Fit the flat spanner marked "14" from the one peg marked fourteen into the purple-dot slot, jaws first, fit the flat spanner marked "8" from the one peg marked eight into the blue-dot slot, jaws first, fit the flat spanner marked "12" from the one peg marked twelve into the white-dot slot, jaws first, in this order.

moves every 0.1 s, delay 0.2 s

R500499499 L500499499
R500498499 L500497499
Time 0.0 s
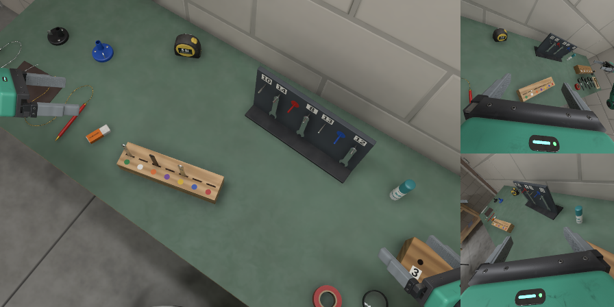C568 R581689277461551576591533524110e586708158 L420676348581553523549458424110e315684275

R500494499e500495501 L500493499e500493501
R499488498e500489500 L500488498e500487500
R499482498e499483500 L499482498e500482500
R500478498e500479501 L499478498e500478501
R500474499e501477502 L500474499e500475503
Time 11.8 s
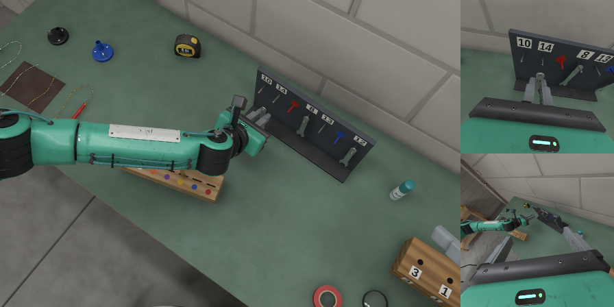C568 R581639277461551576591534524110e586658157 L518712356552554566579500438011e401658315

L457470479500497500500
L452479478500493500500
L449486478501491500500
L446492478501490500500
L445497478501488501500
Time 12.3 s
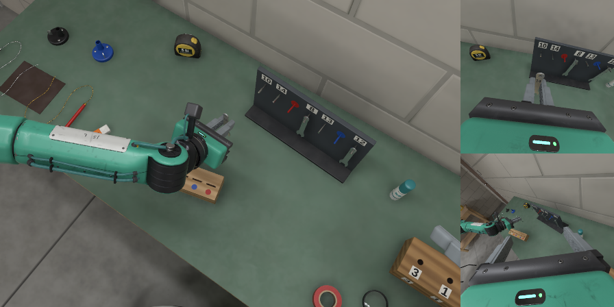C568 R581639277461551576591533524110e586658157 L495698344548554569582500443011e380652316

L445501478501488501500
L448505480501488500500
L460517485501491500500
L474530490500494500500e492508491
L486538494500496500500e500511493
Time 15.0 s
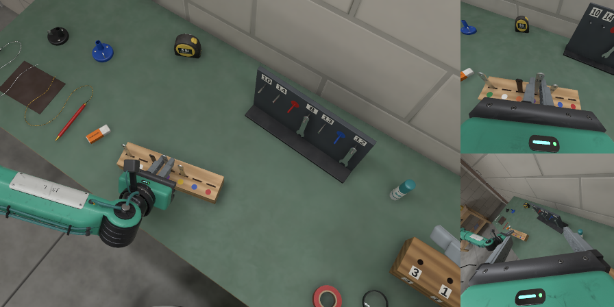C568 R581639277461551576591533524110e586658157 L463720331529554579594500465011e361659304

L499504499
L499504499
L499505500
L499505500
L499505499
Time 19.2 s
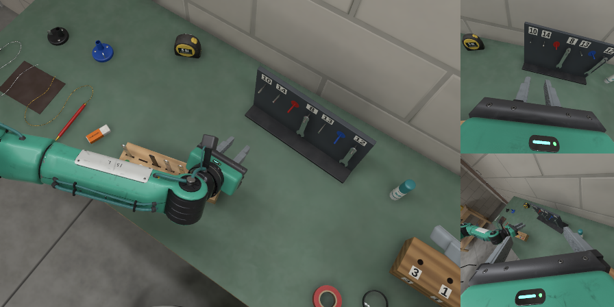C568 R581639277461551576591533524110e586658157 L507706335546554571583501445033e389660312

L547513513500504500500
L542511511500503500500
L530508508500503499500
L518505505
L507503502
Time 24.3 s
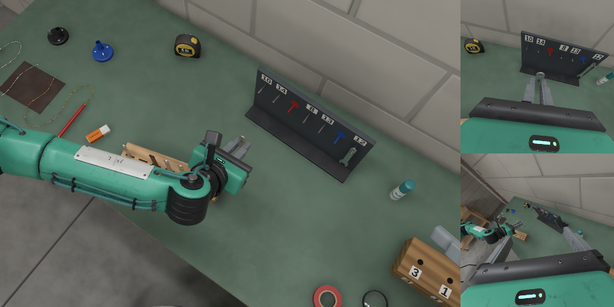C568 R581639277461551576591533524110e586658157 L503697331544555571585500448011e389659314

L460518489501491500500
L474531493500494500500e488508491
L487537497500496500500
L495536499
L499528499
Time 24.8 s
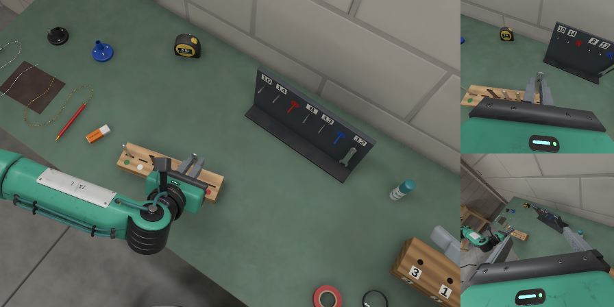C568 R581639277461551576591533524110e586658157 L481704325531554578593499464011e376662308

L499518499
L499508499
hold
hold
hold
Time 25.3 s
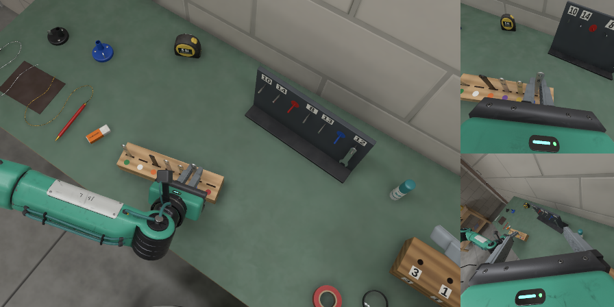C568 R581639277461551576591533524110e586658157 L480717324530554579594499465011e376666305

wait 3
L499500500
L499503500
L499505500
L499505499500501500500
L499504499
L499504499
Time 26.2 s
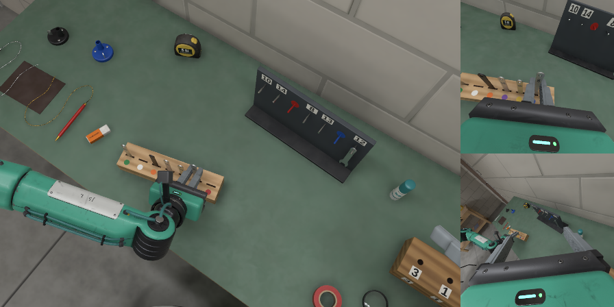C568 R581639277461551576591533524110e586658157 L480719325530554579594499465011e376667305

L499505499
L500505500
L500505500
L499505500
L499504499
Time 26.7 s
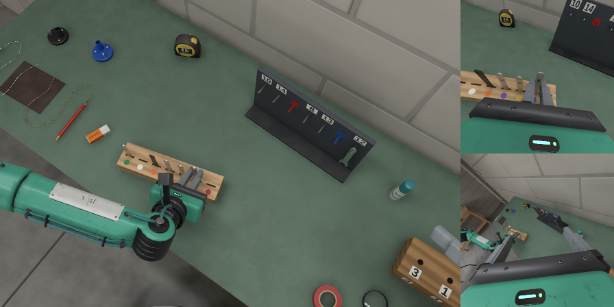C568 R581639277461551576591533524110e586658157 L480722325530554578593499464011e376668304

L499504499
L499505499
L499505500
L499504500
L499504499
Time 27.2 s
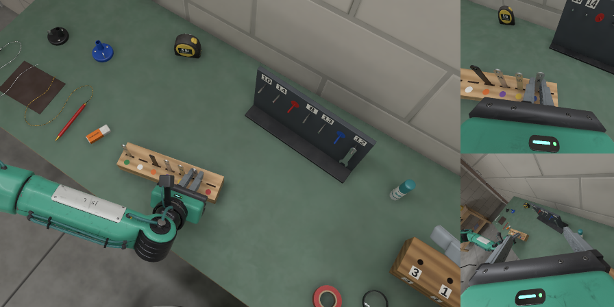C568 R581639277461551576591533524110e586658157 L480725324530554578593499464011e377669303

L499505499
L499505499
L499505500
L499507500
L499508500
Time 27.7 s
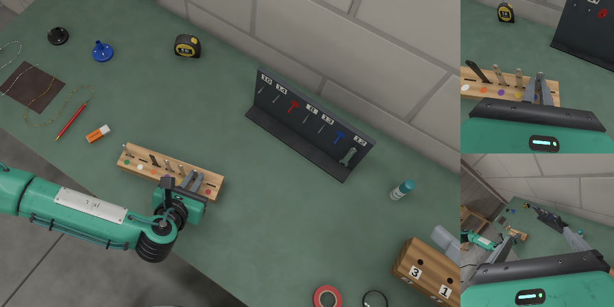C568 R581639277461551576591533524110e586658157 L480727324530554578593499464011e377669302

L499500500
hold
hold
hold
hold
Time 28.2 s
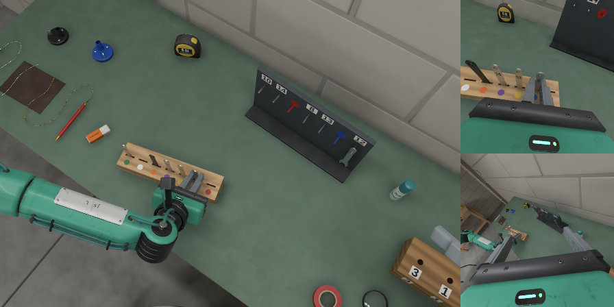C568 R581639277461551576591534524110e586658158 L480727325530554578593499464011e377670302

hold
L499500500
hold
hold
L499500500500500500513
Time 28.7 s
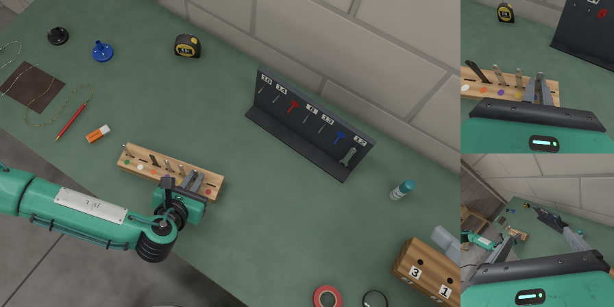C568 R581639277461551576591533524110e586658157 L480727324530554578593499464011e377669302

hold
hold
L499499499
hold
hold
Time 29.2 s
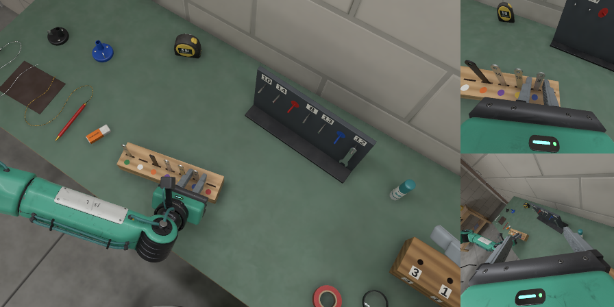C568 R581639277461551576591533524110e586658157 L480727325530554578593499464024e377670302

hold
hold
hold
hold
L498493498
L498486497
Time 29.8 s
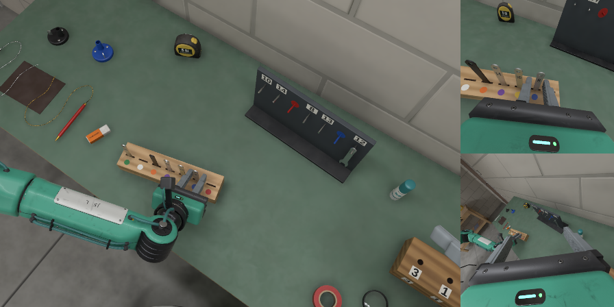C568 R581639277461551576591533524110e586658157 L480727324530554578593499464024e377670302

L497476495
L498468494
L500459496
L506455498500500500503
L524466498500503500500
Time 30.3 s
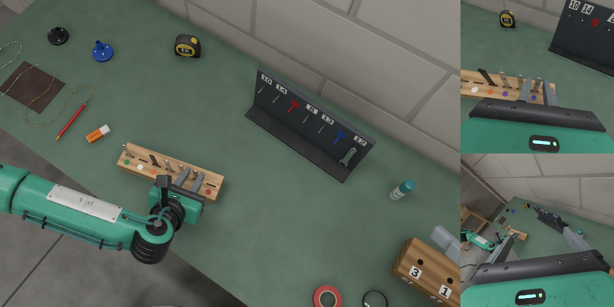C568 R581639277461551576591533524110e586658157 L479718323530554578593499464024e375667304

L543480497500506500500
L552492496500507500500
L554497495501508500500
L554500494501508500500e545502502
L553501495500507500504
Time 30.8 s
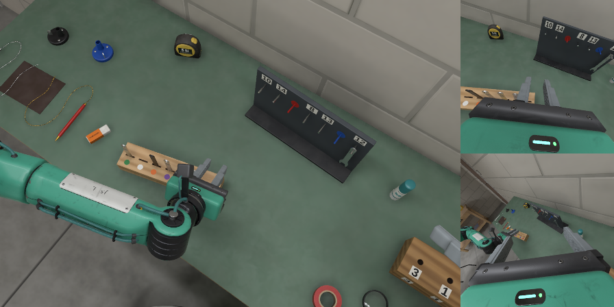C568 R581639277461551576591533524110e586658157 L495704322535555576591500458027e387666308

L554503497500507500500
L553505499500506500500
L552508501500506499500
L552509503500505499500
L551511504500504500500
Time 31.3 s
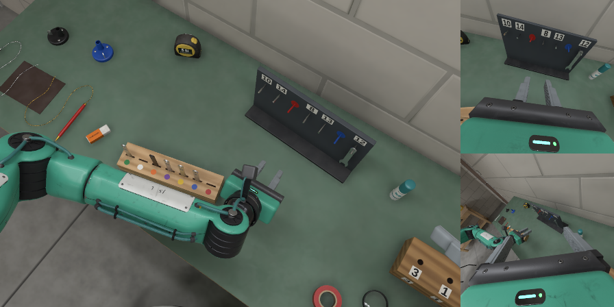C568 R581639277461551576591533524110e587658157 L524706321544554571585501447031e411667307

L550511504500504500503
L546511504500504499500
L540510504500503499500
L527507504500502500500
L516504502
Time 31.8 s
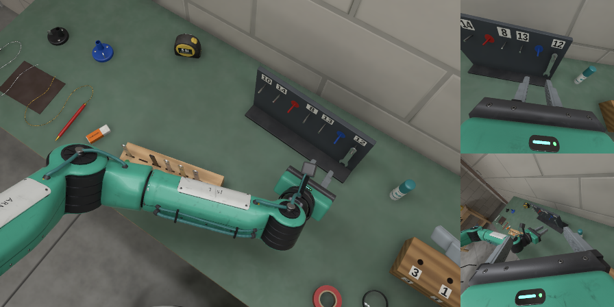C568 R581639277461551576591533524110e587658157 L552711323550554568580501440034e434666301

L506501501
hold
hold
hold
hold
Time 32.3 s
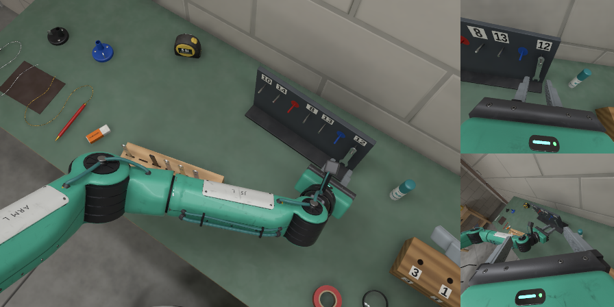C568 R581639277461551576591533524110e587658157 L561714324551554567579501439034e442665297

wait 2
L501501502500501500500
L504503506500501499495
L508505511
L510506513499501500497
L511504514
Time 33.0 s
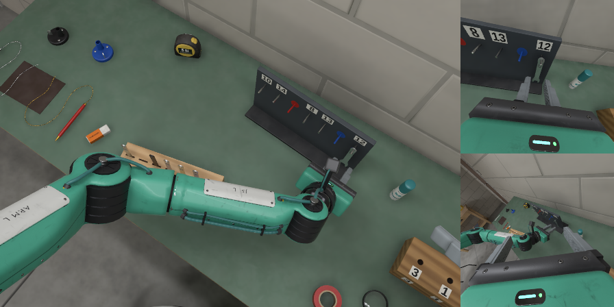C568 R581639277461551576591533524110e587658157 L563715326552554567579500438029e443665297

L509502513
L507500510
L504499507
L502498504
hold
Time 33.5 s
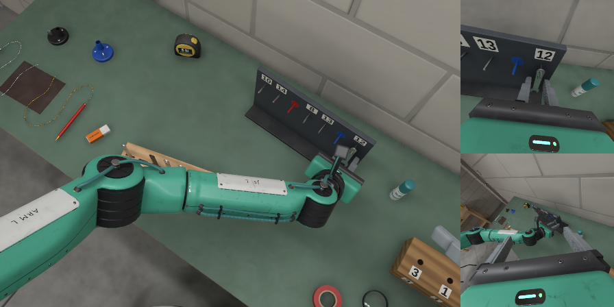C568 R581639277461551576591533524110e587658157 L568717333552554566578500438026e449662295

hold
L499499499500500499474
hold
hold
hold
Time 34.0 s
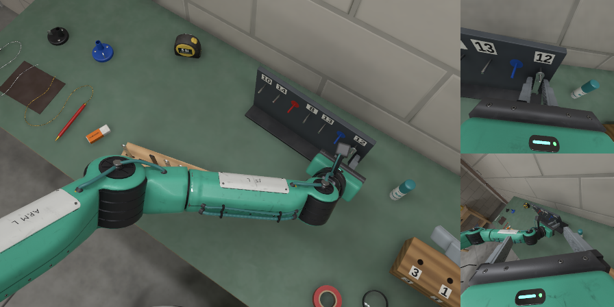C568 R581639277461551576591533524110e587658157 L569717334553554566578499438012e450662295

L498499500
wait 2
L496498497
L493497493
L490497491
L489496489
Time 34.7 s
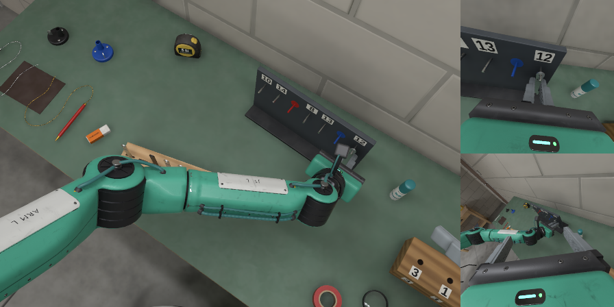C568 R581639277461551576591534524110e587658157 L568717333553554566578499438011e450662295

L483493486
L477487483
L469477488
L463467494
L458465499500499500500
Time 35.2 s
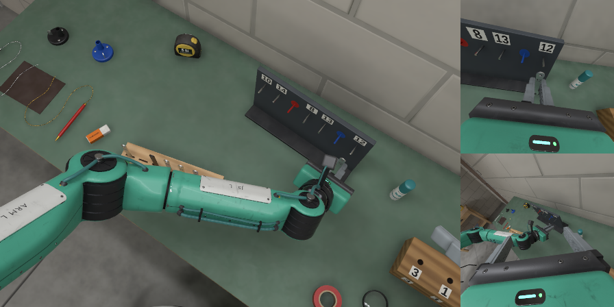C568 R581639277461551576591534524110e587658157 L560713326553554566578499438011e441665298

L455468501
L451476503500497501500
L447482505500496501500
L446490507501496500500
L444495508501495500500e455495510
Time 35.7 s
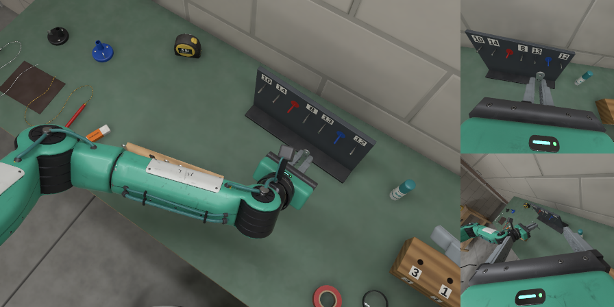C568 R581639277461551576591533524110e586658157 L536698325551554567580500440011e420662309

L443498509500495500500
L444499509500495500500
L444500509500494500500
L444500508501494500500
L444499508501495500500
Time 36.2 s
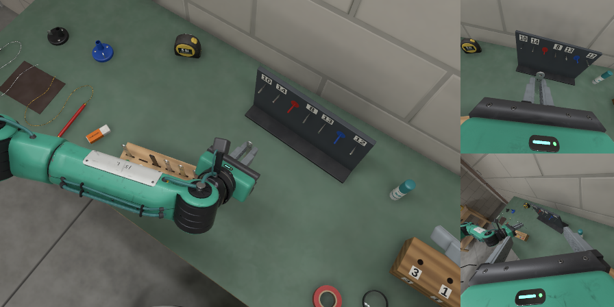C568 R581639277461551576591533524110e586658157 L507696329545554571584500447011e395660313

L444499508500495501500
L445499508500495501500
L445499508500495500500
L444499508500495500500
L445500508501495500500
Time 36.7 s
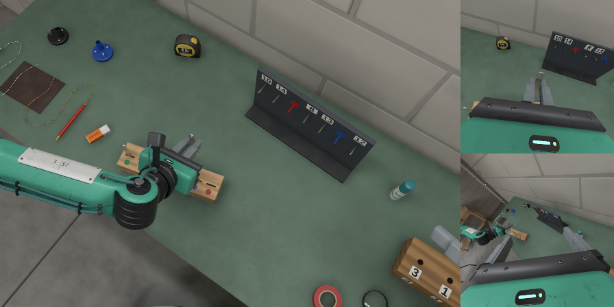C568 R581639277461551576591533524110e586658157 L478696333538554575589501455011e369654312

L447503507501495500500
L450507506500495500500
L462519505500496501500
L477530502
L490536501500499500500e503509497
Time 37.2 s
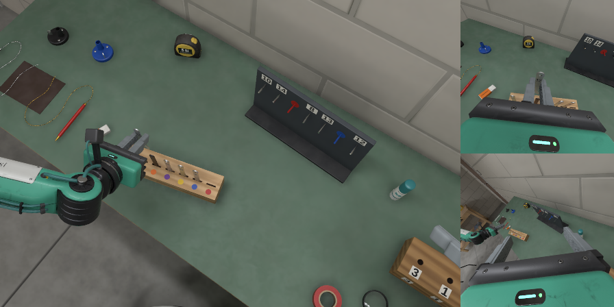C568 R581639277461551576591533524110e586658157 L450698337531554578593501463011e346643306

L496535499
L499526499
L499517498
L499508498
hold
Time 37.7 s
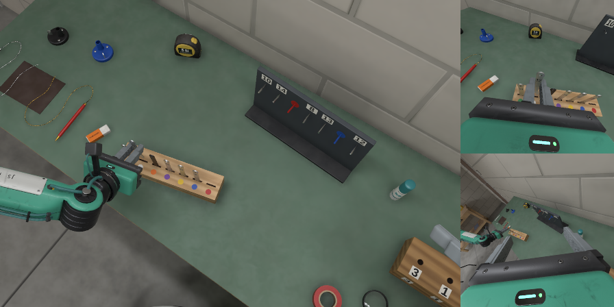C568 R581639277461551576591533524110e586658157 L446715337530554579593501464011e345646303

hold
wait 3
L501498499
hold
hold
hold
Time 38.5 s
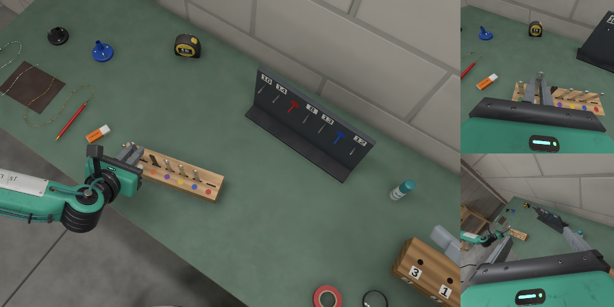C568 R581639277461551576591533524110e586658157 L446717337530554579593501464011e346647303

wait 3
L500501499
L500503499
L500504499
L499504499500500499500
L499505499
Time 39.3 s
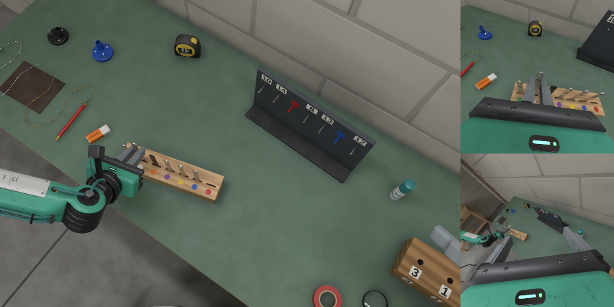C568 R581639277461551576591533524110e586658157 L446718337530554579593501464011e346648303

L499505500
L500504500
L500504499
L500505498
L500506499
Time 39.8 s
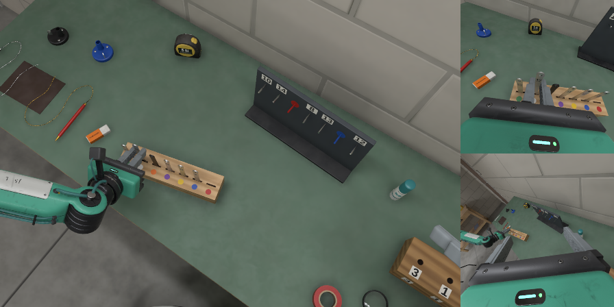C568 R581639277461551576591533524110e586658157 L446720337530554579593500464011e347649302

L499505499
L499504499
L499504499
L499505499
L499505499
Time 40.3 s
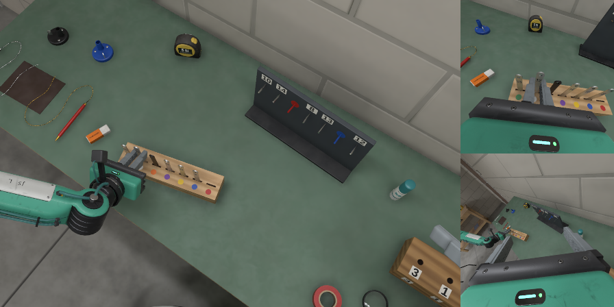C568 R581639277461551576591533524110e586658157 L446723337530554579593500464011e347651302

L500505499
L500504499
L499504499
L499504499
L500505499
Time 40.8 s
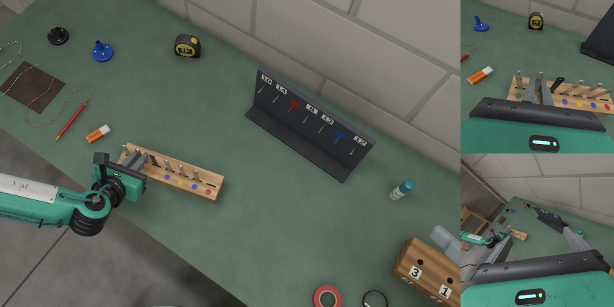C568 R581639277461551576591533524110e586658157 L446726337530554579593500464011e348652301

L500505499
L499506499
L499508500
L500500500500500500500
L499500500499500500500
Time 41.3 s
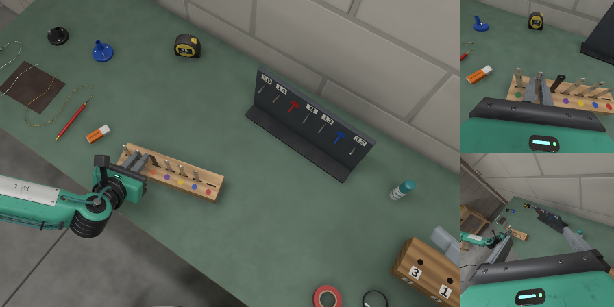C568 R581639277461551576591533524110e586658157 L446727337530553579593500464011e349653301

hold
L499500500
hold
hold
L499500500500500500513
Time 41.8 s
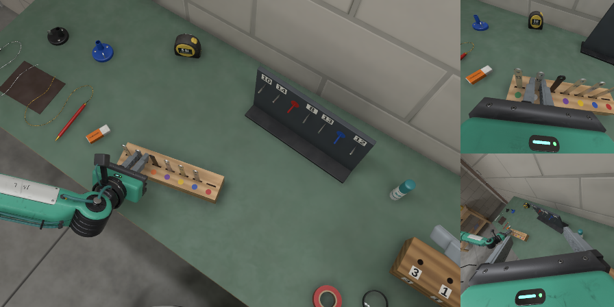C568 R581639277461551576591533524110e587658157 L446727337530553579593500464011e348653301

hold
hold
L499499499
L499498498
L499493497
L498486496
